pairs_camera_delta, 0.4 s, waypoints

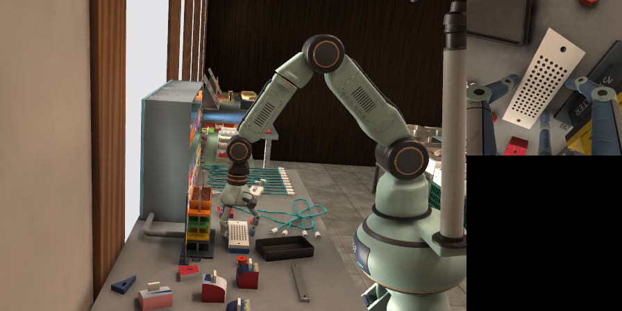R 2 225 1333, -6 97 22, -100 -6 -2, 80, tips 0 -53 147, 38 24 147, -38 24 146. Base. Camera 577, 7 -97 -25

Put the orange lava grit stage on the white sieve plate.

position x=+0 y=-3 z=-1 rotation rx=+0.2 ry=+0.0 rz=+0.1 grip=+20 thumb thumb_x=+0 thumb_y=-5 thumb_z=+0 index index_x=+12 index_y=+5 index_z=+0 middle middle_x=-12 middle_y=+5 middle_z=+1 | base forward=+0 left=+0 turn_left=+0.0
